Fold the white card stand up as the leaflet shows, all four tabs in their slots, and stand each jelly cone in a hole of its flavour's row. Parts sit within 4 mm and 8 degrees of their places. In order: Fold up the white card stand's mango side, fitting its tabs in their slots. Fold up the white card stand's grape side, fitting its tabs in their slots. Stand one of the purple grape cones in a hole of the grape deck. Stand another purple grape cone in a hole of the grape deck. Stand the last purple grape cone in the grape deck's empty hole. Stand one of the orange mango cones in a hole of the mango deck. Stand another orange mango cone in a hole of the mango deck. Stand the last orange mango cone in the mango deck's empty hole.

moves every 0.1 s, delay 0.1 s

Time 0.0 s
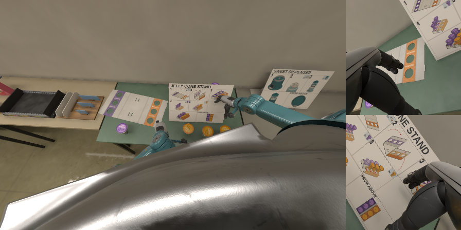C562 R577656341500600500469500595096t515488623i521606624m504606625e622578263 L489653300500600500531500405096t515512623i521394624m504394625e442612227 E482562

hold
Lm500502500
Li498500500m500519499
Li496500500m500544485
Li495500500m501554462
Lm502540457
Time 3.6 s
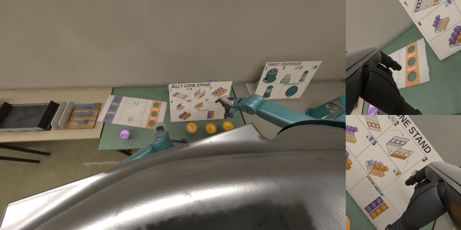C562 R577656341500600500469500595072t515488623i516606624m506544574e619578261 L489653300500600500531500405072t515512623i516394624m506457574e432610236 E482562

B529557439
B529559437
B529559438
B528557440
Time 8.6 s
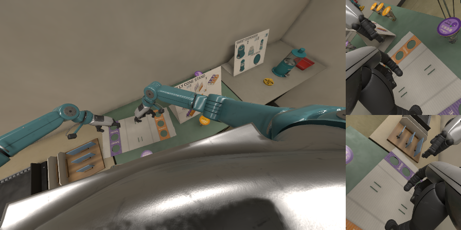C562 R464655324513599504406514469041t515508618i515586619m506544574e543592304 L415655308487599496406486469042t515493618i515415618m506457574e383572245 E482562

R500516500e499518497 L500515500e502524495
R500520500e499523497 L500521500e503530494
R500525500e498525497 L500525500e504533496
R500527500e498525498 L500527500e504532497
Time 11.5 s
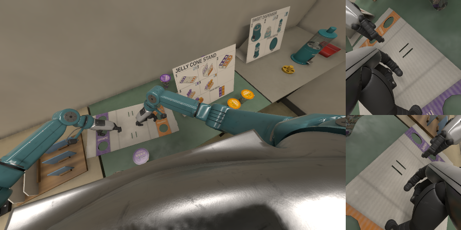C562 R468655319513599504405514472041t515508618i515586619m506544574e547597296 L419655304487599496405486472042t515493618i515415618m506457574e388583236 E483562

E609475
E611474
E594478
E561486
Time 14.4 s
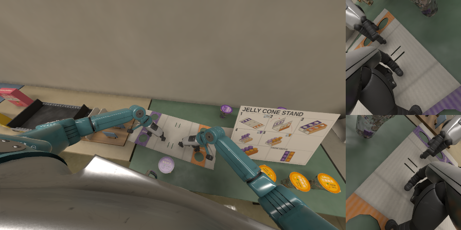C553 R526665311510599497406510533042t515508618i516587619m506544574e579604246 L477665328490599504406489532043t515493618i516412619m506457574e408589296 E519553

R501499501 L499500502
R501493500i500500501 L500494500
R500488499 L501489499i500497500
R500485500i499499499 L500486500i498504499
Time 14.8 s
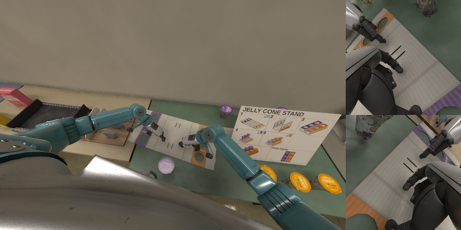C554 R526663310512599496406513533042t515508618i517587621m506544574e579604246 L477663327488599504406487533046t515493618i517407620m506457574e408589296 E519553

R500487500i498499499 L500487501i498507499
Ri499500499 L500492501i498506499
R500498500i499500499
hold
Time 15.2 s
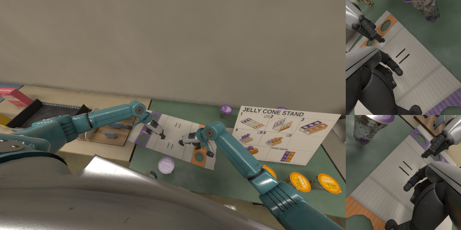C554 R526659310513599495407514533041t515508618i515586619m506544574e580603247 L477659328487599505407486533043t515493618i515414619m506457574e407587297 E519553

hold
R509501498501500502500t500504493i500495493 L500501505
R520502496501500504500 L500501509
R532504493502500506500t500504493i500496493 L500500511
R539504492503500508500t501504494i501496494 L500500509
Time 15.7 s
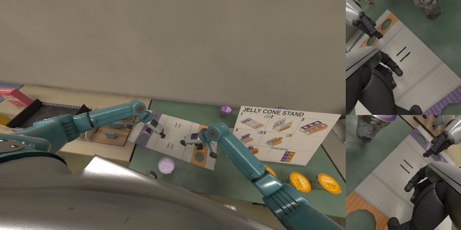C554 R530659309511599496406511533035t515512613i515581613m506544574e583603245 L477659329487599505407486533042t515493618i515414619m506457574e408587297 E519553

R545505490503500509500t500502500i500498500
R546505490503500509500t500508499i501493499m500500498 L500500502
R543505490502500508500t500502499i500499499m500500501
R537504492502500507500t501506497i501495497m500500499
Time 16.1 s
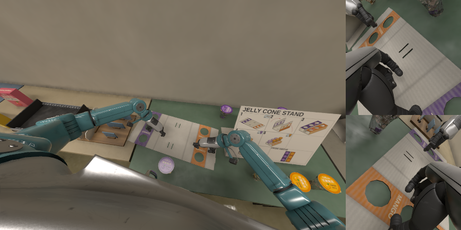C554 R549661305497600501406497533026t515518609i516575610m506544573e597602233 L477659332487599505407486533042t515493618i515414619m506457574e409587298 E519553

R528503494502500505500t501497498i500503498m500500501
R519502496501500503500t500497499
R510502498500500502500
Ri500501500
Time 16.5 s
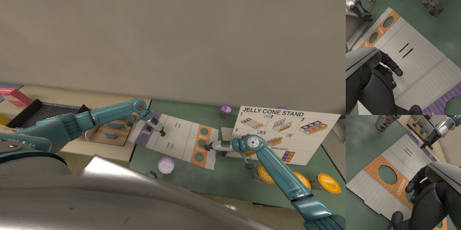C554 R559662303491600504406490533027t516518607i516576607m506544574e600601229 L477659332487599505407486533042t515493618i515414619m506457574e409587298 E519553

hold
hold
R499505500 L499510499
R499509500500500499500 L498519498
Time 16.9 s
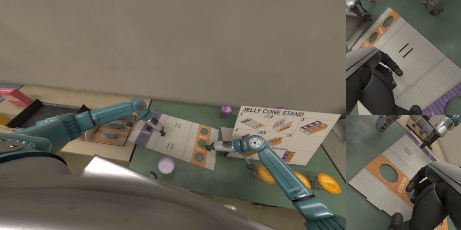C554 R560662303490599503406489533029t516516607i516577607m506544574e600601229 L477659332487599505407486533042t515493618i515414619m506457574e409587298 E519553

R499511500 L498521497
R498510500 L498517498
R498509500 L498515498
R498507500 L495518497
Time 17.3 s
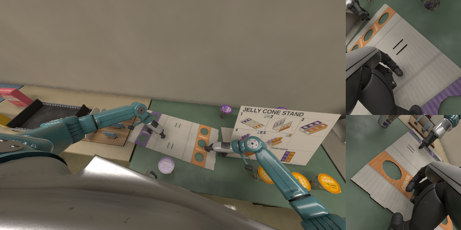C553 R559666303491599503406490533029t516516607i516577607m506544574e598602230 L477665332488599505406488533041t515493618i515416618m506457574e411590297 E519553

R499505501 L494518498i500497502
L493517498i500495503
R499500502500499500500 Li500494504
Li500493504
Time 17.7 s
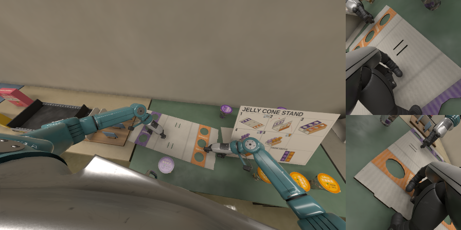C553 R559668303491599503406490533029t516516607i516577607m506544574e597602231 L477666332491600504406490533041t515493618i515418616m506457574e411590297 E519553

R500500501 Li500492505
hold
Li500491505
R500500502 Li500490505
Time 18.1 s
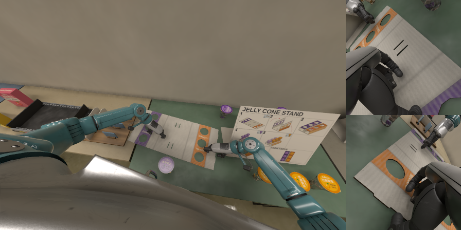C553 R559668303490599504406490532029t516516607i516577607m506544574e598602231 L477666332492600504406491533041t515493618i515418617m506457574e411590297 E519553

Li500489504
R500500503 Li500488504
hold
Li500487503
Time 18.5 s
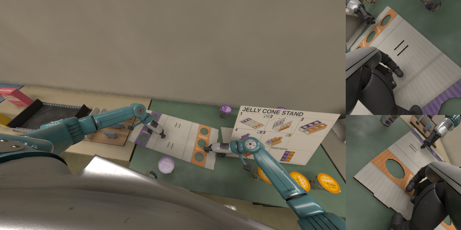C553 R559668304491599504406490532029t516516607i516577607m506544574e598602231 L477665332492600504406491533041t515493618i515417618m506457574e410590297 E519553

L500501501500500500500t500499500
Li500486502
L502503501
Li500496500
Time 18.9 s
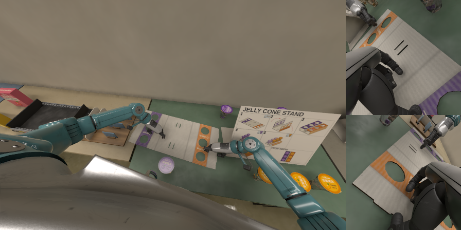C554 R559668303491599503406490532029t516516607i516577607m506544574e598602230 L477665331494600503406494533044t515492618i516408621m506457574e410590296 E519553

Li499498499
L499503500i499500499
R500501500 L499501500i499501499
L499501500t500501500i499503500
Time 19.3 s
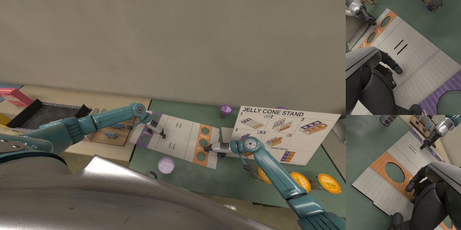C554 R559668304491599503406490532029t516516607i516577607m506544574e598602231 L477665332493600503406493533045t515491618i515407620m506457574e410590296 E519553

R505501502500499500500 L498503500500500502500i500504500
R509500504500498500500 L497506500501500503500i500505500
R507500504 L496508499501500504500i500506500
L495511499501500505500i501507500
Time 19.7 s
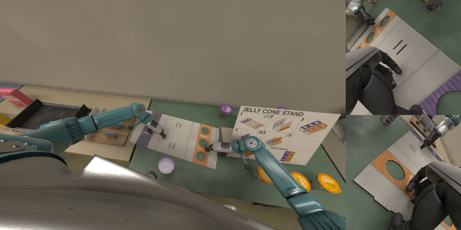C554 R561668304490599503405490531029t516516607i516577607m506544574e598601232 L477665332492600504406491533045t515492618i514408619m506457574e410590297 E519553

L493513499500500506500i501508501
R500500501 L492515499501500506500i502509501
L492515499501500506500i502510502
L491515500i502510502
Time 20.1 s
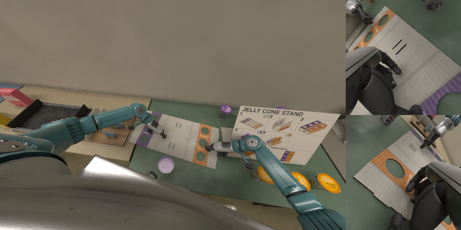C553 R561668305490599503405490530029t516516607i516577607m506544574e598601233 L478665332491599505406490532044t515492618i514410617m506457574e411590297 E519553

Li502511503
hold
Li502512503
Li502513503
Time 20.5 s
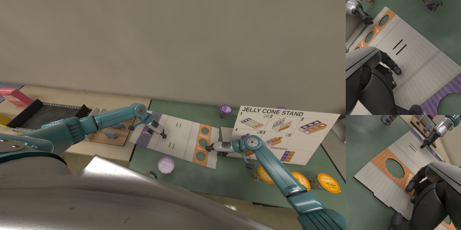C553 R561668305490599503405490530029t516516607i516577607m506544574e598601233 L478665332491600504406490532044t515492618i514411618m506457574e411590297 E519553

Li502513503
R498501501 Li502514503
R499500501 L499501501500500500500i502514502
Li502514502
hold
R501500500 Li500496500
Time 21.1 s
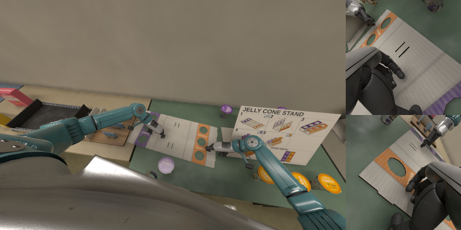C554 R561668304490599503405490530029t516516607i516577607m506544574e598601232 L478665331493600503406493532037t515492618i516423620m506457574e411590296 E519553

Li499494499
R499501501 L499502501500500501500i499492499
R497500502 L497502501499499499500i499491499
R496500503500499500500 L495502501499498497500i499491500
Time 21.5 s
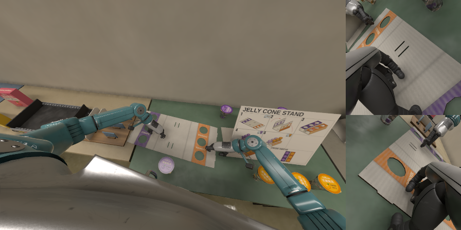C554 R561668305490599503405490531029t516516607i516577607m506544574e598601232 L478665331492600504406491532039t515492618i516420619m506457574e411590296 E519553

R496500504 L494503501498497497500i499492500
R496501503500499500500 L494503500498498498500i499494500
L496505500
L498507499
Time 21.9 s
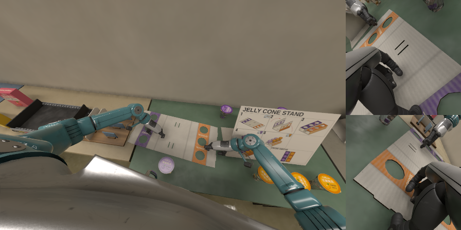C554 R560668306490599503405490529029t516516607i516577607m506544574e597601234 L476666332496600501405496530043t515492618i515412618m506457574e409590295 E519553

L498509499
L497511498i500499501
L497512498
L497513498i500499502
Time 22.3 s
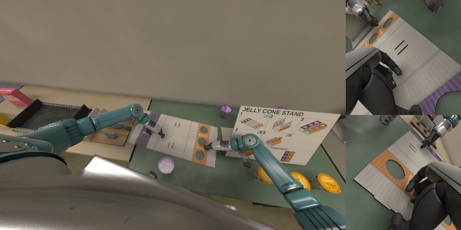C553 R560668306490599503405490529029t516516607i516577607m506544574e597601234 L476666332498600501404498529043t515492618i515413617m506457574e409590295 E519553

Li500500502
L500501501500500500500t500499499
Li501501502
hold
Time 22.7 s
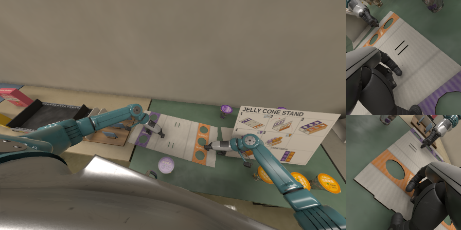C554 R560668306490599503405490529029t516516607i516577607m506544574e597601234 L476666332499600500404499530042t515492617i515413618m506457574e409590295 E519553

Li500501501
hold
Lt500501501
L499503500
L499504500
R500500499 L498505498
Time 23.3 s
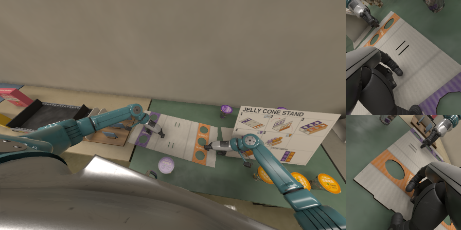C554 R560668306490599503405490529029t516516607i516577607m506544574e597601234 L476666332499600501404499529042t515492618i515414619m506457574e409590295 E519553

R500500498 L498505496
R500500497 L497504493
R500500495500499500500 L497504490
R501500495 L497504490
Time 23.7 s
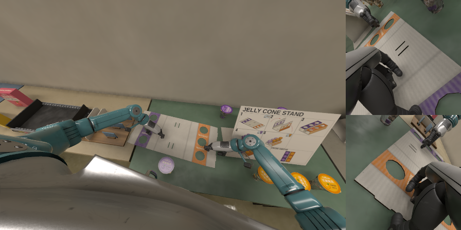C554 R560668305490599503405490529029t516516607i516577607m506544574e597601233 L476666330499600501404499529042t515492618i514414618m506457574e408590294 E519553

R501500495 L498504491
R500500497 L498505494
L498506497i502500501
L497508498
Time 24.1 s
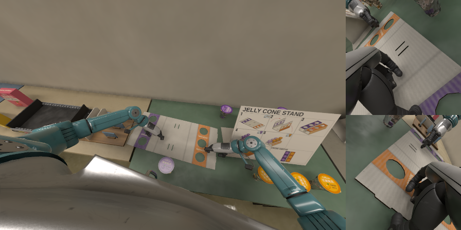C554 R560668303490599503405490528029t516516607i516577607m506544574e598601231 L476666328500600501404499529042t515492618i514415618m506457574e407590293 E519553

L497509499
hold
Li502500502
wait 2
R499503502 L498509497
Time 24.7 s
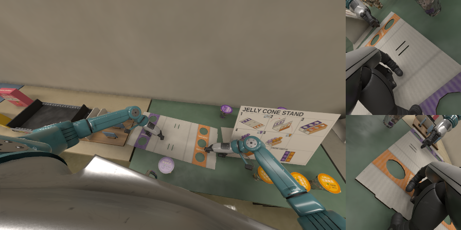C553 R560668303490599503405490528029t516516607i516577607m506544574e598601232 L476666329500600501404500529042t516492617i515414619m506457574e407590293 E519553

R497506503500499501500
R496505504 L499509497
R496502504 L499509497t499499500i501499501
R494502504
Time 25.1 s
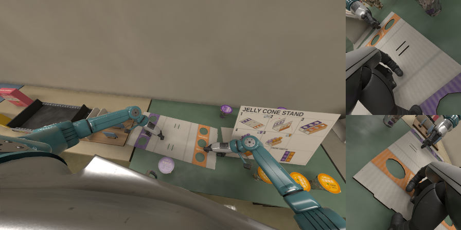C553 R559669305490599503405489528029t516516607i516577607m506544574e596602234 L476666329500600501404500529042t516493618i515415619m506457574e407590293 E519553

R492502504 L499509497
R491502503 Li501498502
R490502503t500501500
R490501502 Lt499499501
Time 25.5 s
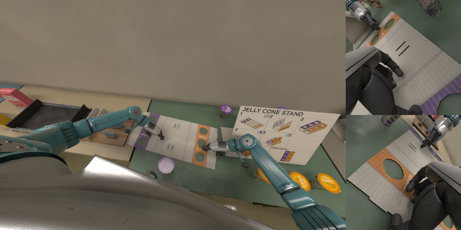C553 R557669306490599503405490528031t517514607i516577607m506544574e595602235 L476666329500600501404500529041t515492618i516417619m506457574e407590293 E519553

R491499502499499501500t499503499 Li500494502
R492493501t499504499
R492487502500500500500t499505498 Li500491501
R492482503500500498500 Li500490501
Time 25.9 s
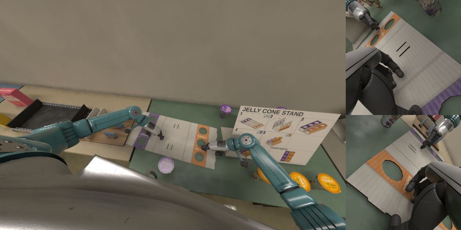C553 R556667306491600502404490527032t517513608i516577607m506544574e595602235 L476666329500600501404499529039t515492618i516419619m506457574e407590293 E519553

R490479503499500497500t498506497 Li500489501
R487477504498500497500t498507497
R484477504498500495500t498507496 Lt500500499i500488501
R481479505498499494500t498507496 Li499487501
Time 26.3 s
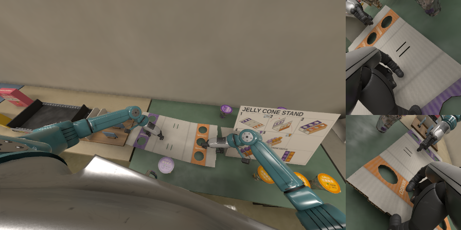C553 R554658307498600500404498528031t517514608i516577607m506544574e598600236 L475666329499600501404499529040t515492618i516419618m506457574e407590293 E519553

R481480505498499494500 L499509497i499486501
R489487503499500499500t498507496 Li499485501
R501496499501500504500 L499509498i499484501
R515507495503500510500t498506496 L499509498i499484501
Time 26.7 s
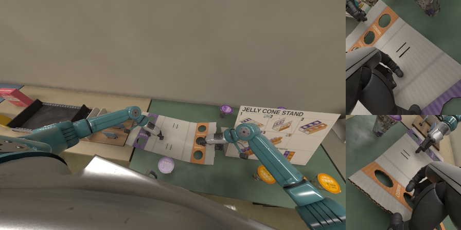C553 R552652307501600499404501528027t516518606i516577607m506544574e599599237 L475666329500600501404500529039t515491617i515417618m506457574e407590293 E519553

R523515494504500513500 L499509498t501501501i499484501
R522524495503500513500t500498500 Li499484501
R513529497503500512500t501495502 Lt501502501
R505528499502500509500t501495502 Lt501503500
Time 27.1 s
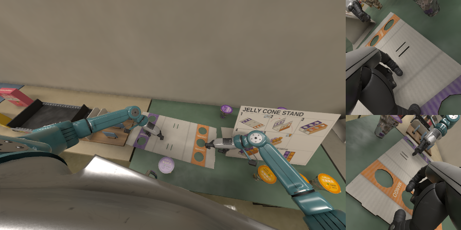C553 R559659305485599504405485527024t515521605i516577607m506544574e600600232 L475666329500600501404500529041t515491618i515414619m506457574e407590293 E519553

R501523500502500506500 Lt501503500
R500513501
Rt500499500
Lt501503501i499489501
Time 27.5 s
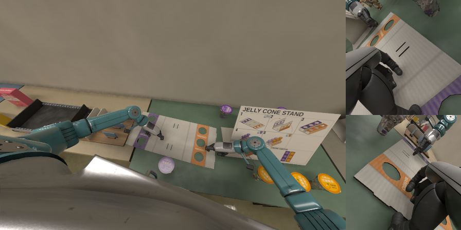C553 R559667305478597506407477527028t516517606i516577607m506544574e597602233 L475666329500600501404500530043t515492617i515412619m506457574e407590293 E519553

Li499490501
Li499491500
Li499492500
R501501501 Li499493500
R502501501 Li499494501
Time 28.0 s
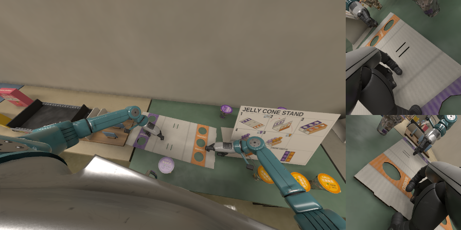C553 R559667305478597506406477527028t516517607i516577607m506544574e597602233 L475666329500600501404499530044t515492618i515410619m506457574e407590293 E519553

Lt501502500i500495501
Li500496501
Li500497501
hold
Li500498501
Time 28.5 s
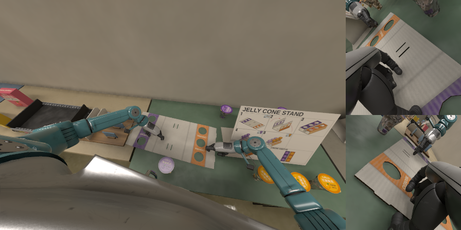C553 R559667305478597506406477527028t516517607i516577607m506544574e597602233 L476666329500600501404500530045t515493618i515410619m506457574e407590293 E519553

R499502501499500497500 Lt501501500i500499501
R496506502498500493500 L500511497i500500501
R494507503497499491500 L501512497t501500500
R494505503498499493500 L501512497i500500501
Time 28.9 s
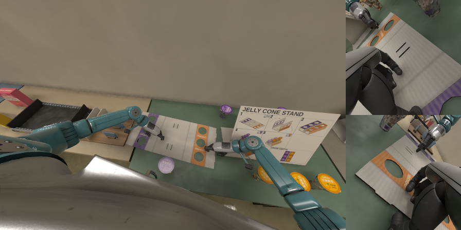C553 R559669305484599504405484527028t516517607i516577607m506544574e596602233 L476666329500600501404500529045t515494618i515412618m506457574e407590293 E519553

R494503503499500496500 L501512497t501498500i499500501
R494503502 Li499500502
R492502502 Lt501497500
R490502503 Li500499502
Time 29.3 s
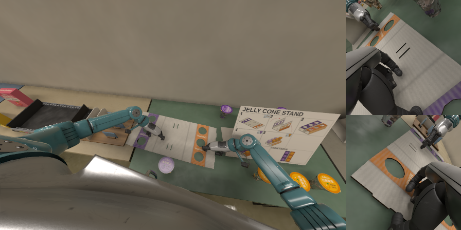C553 R557669306490599503404489527028t516517607i516577607m506544574e595602235 L477666328500600501404500530044t516494618i515414618m506457574e407591293 E519553

R490502503t501499500 Lt500497500
R489502503
R489501502t500502500 Lt500496500
R490499502 Li500498502
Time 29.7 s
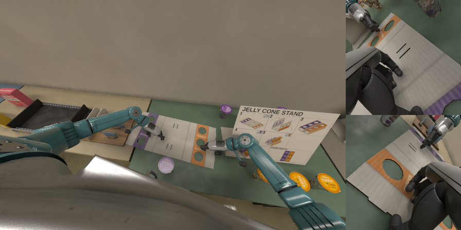C553 R555669307491600503404490527032t517513608i516577607m506544574e594602236 L476666328500600501404500529044t516494618i515415618m506457574e407591293 E519553

R500501501500500500500t499505499 L500501501500500500500t499495499
Rt499506498 Li500497502
Lt499495498
Rt498504498
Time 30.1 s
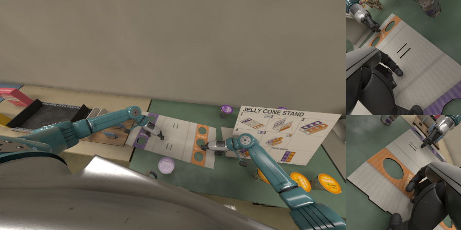C554 R556669306492600503404491527030t517515607i516577607m506544574e595602235 L476666328501600501404501529043t516493618i515414620m506457574e407590293 E519553

Rt498504498 L502502500
hold
L502503499t498495499i501499500
R497500501500500501500 L502505499
R497501500500500502500 L502507498
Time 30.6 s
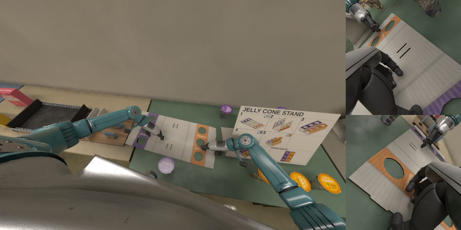C554 R556669306491600503404491528029t516517607i516577607m506544574e595602235 L476666329501600501404500529043t516493618i515413619m506457574e407590293 E519553

L502508497
R495501500500499502500 L503508497
R491501502t499502498 Lt497495498
R488500503 L503508497i500500501
